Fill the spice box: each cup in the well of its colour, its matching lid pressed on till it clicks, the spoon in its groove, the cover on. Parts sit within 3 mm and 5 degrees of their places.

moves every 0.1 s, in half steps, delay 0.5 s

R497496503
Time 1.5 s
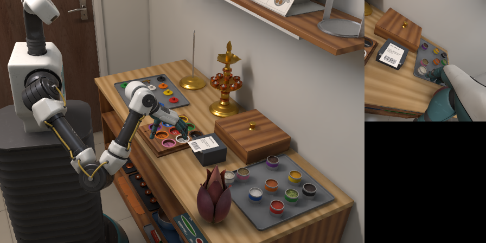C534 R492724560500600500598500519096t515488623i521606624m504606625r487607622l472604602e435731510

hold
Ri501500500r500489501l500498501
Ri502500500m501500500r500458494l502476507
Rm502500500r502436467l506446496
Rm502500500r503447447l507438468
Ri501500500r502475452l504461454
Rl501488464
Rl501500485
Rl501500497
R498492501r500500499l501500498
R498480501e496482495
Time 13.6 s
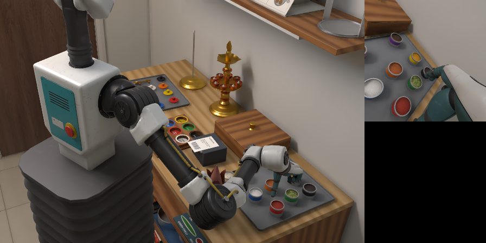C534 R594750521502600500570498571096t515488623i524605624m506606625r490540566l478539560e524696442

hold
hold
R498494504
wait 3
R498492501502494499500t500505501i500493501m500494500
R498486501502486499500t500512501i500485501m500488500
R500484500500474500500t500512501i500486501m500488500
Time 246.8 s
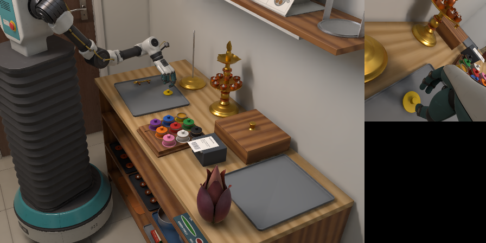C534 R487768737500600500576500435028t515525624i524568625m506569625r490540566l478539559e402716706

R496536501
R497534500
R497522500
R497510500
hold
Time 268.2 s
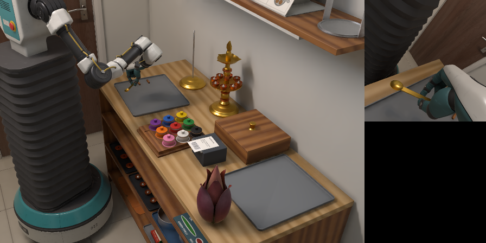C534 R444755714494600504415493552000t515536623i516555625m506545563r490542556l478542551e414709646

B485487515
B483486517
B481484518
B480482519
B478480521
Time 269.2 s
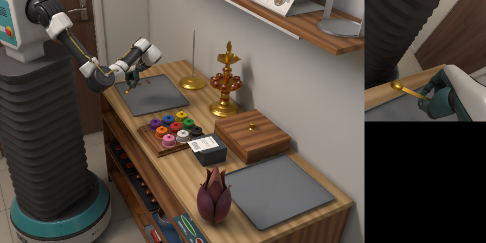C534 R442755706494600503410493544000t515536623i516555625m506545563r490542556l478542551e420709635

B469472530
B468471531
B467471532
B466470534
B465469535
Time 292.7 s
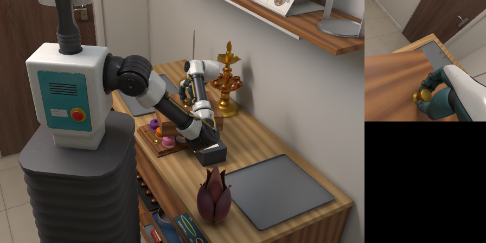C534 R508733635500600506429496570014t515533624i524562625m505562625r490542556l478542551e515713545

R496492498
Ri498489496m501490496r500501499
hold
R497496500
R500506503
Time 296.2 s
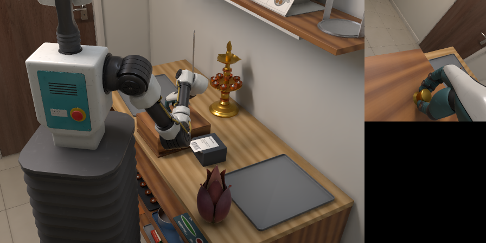C534 R496756641497600505416495554014t514533624i524562625m505562625r490543556l478542551e498720553

R499496498
hold
hold
R499498498t501509497i499494498m500495498
Rt500499500i500499500m500499500
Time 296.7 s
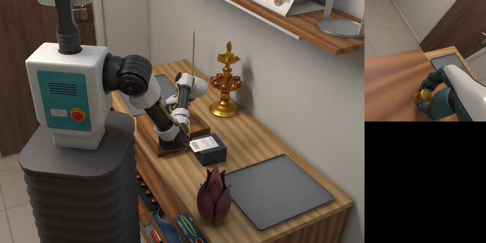C534 R496759640497600505416494554014t515533624i524562625m505562625r490543556l478542551e498721552

Rt500498500i500502500m500502500
Rt500496500i500504500m500504500
Rt500490500i500511500m500511500r500499502l500499501
Rt500485500i500517500m501517500r500498506l500500503
Rt500488500i500511500m501512500r500499504l500499503
Rm501505500r500497504l501497504
Rr500499505l501498505
Rt501500500l500500503
R497486500499500498500l500501503
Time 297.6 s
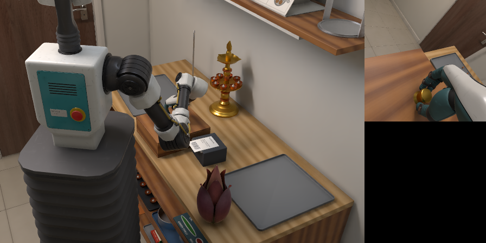C534 R496759640497600505416495554035t514523624i524573626m505573626r490542558l478541552e498721552

R497468500r500500502l500500502
R494448500497500497500
R492436494496500498500
R487430485496500498500
R479428473496500498500
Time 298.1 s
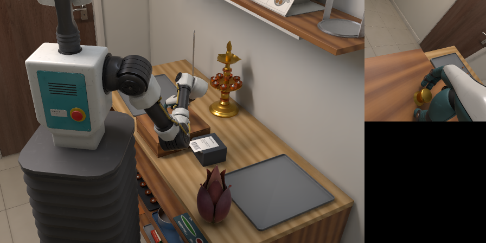C534 R496758640497600504416495554046t515516624i524578625m506578625r490540565l478540558e498721552

R472426461
R465426454497500497500
R466436455
R471452464497500500500
R482470476
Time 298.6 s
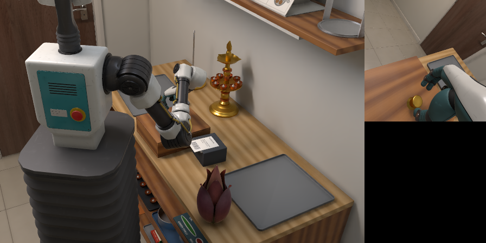C534 R494744638499600502416498554046t515517624i524578625m506578625r490540566l478539560e500719553

hold
hold
hold
R497496500
hold
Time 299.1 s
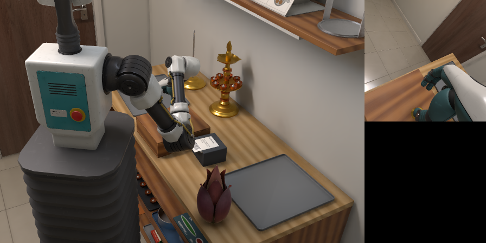C534 R487730628500600501416500554046t515517624i524578625m506578625r490540566l478539560e502720548

hold
hold
hold
hold
hold
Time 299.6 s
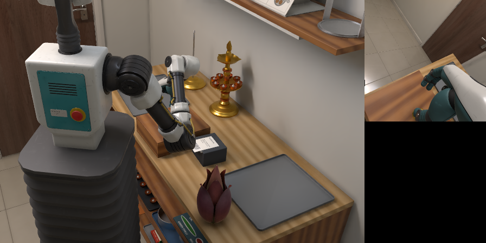C534 R487730628500600500416500554046t515517624i524578625m506578625r490540566l478539560e503720548

hold
hold
hold
hold
hold
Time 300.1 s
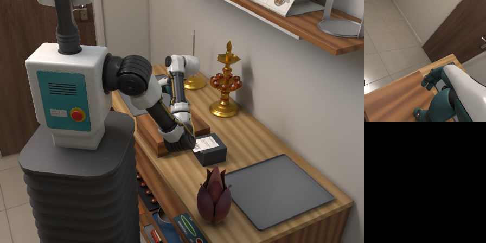C534 R487730628500600500416500554046t515517624i524578625m506578625r490540566l478539560e503720548

done
